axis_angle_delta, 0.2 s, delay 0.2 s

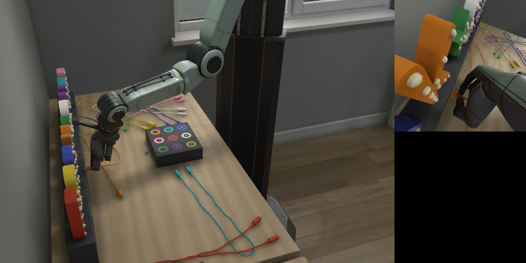R 479 -406 46, 42 -7 -90, -81 -48 -34, 0, tips 22 42 128, 26 67 131, 8 55 75, -14 52 67. Base. Camera 1377 190 840, -81 -22 -53, -26 97 -1

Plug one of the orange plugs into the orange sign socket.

position: 0.5 -0.5 0.1; rotation: -0.48 -0.69 0.54 0.1; thumb: 0.3 1.8 -1.0; index: 0.2 -1.7 -1.0; middle: 0.0 0.0 0.0; ring: 0.0 0.0 0.0
base: 0.0 0.0 0.0
